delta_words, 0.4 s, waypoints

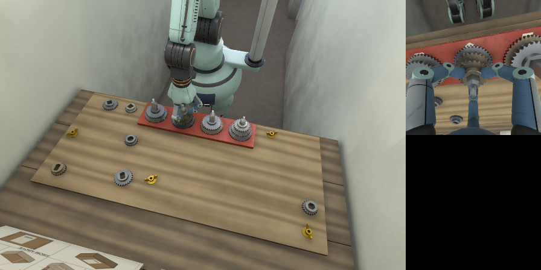R -51 661 582, -1 100 -1, 60 0 -80, 29, tips 0 -23 132, 20 11 132, -18 10 132. Base. Camera 730, 3 81 59, 100 -3 0

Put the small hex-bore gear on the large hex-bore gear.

R up 9 open 9t500493501i505503500m494503501 B500500500
